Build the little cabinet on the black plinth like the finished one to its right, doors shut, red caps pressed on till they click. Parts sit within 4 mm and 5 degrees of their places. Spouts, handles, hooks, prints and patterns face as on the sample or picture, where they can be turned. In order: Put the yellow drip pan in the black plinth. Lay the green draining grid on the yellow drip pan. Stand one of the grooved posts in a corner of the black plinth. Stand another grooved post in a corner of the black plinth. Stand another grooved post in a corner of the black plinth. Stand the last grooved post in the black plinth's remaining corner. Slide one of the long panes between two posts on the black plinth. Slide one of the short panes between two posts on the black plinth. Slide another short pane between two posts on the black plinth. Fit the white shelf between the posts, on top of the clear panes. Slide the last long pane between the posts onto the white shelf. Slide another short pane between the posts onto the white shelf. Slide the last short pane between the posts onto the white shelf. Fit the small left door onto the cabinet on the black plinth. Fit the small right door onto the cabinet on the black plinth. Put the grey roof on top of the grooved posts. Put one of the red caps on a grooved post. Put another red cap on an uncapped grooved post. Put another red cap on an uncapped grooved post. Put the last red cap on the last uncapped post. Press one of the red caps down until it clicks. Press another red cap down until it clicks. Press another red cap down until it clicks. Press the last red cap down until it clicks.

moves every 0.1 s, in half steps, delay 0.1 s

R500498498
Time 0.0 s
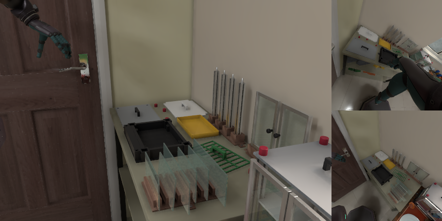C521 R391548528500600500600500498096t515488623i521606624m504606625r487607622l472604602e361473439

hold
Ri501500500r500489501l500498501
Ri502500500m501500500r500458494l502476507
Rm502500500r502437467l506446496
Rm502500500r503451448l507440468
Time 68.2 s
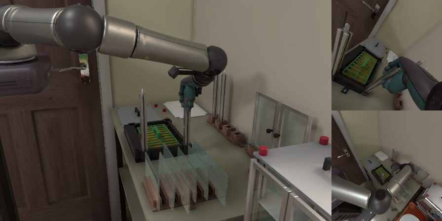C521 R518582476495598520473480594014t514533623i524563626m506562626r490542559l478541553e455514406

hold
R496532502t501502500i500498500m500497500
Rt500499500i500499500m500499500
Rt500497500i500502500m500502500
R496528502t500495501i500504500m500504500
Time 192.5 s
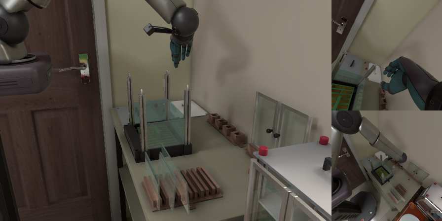C521 R510548502500590544501456590021t515529624i521564626m504565625r488566622l473568609e450454465

R533494613540534494500
R531498616537536492500
R531500620535538491500
R530502624531540489500
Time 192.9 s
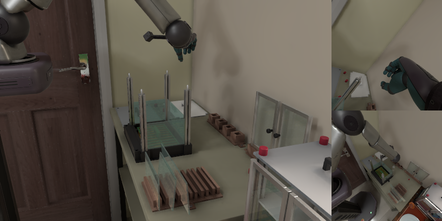C521 R516547521512579561515438577021t515529624i521564626m504565625r488566622l473568609e452456466

R531500632523544490500
R527502636515548491500
R523502634506550495500
R518504629496550500500
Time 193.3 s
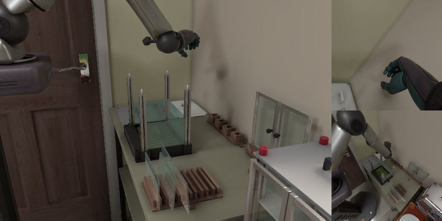C521 R522546542531569565529428563021t515529624i521564626m504565625r488566622l473568609e453459471

R513504617489548507500
R508504606481546512500
R505504592478542518500
R502504580474540523500
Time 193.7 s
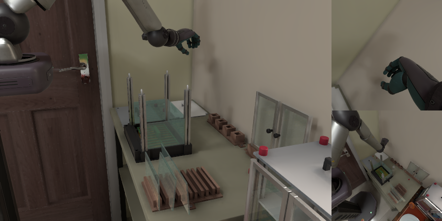C521 R525547560544574551547433557021t515529624i521564626m504565625r488566622l473568609e450458483

R499504570472536527500
R498504562473534529500
R496508559473532533500
R497514555475530535500
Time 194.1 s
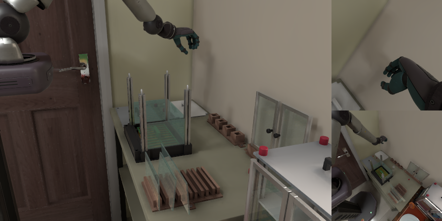C521 R526549571540586531567449554021t515529624i521564626m504565625r488566622l473568609e441456497

R497524555477530534500
R497536555479530534500
R497558557481530534500
R497578555483530534500
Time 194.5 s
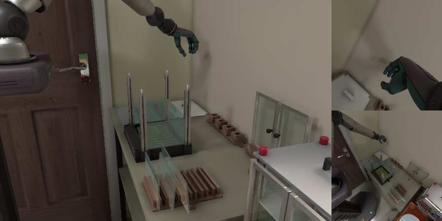C521 R525555579525596514583471547021t515529624i521564626m504565625r488566622l473568609e429461516

R497604549485526532500
R498624540487524529500
R499640530490520523500
R500646520492516519500
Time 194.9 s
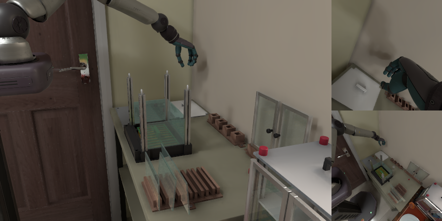C521 R524571586509600503593490536021t515529624i521564626m504565625r488566622l473568609e424481533

R499648514495512513500
R499646508497508510500
R498640504
R498630502500502504500
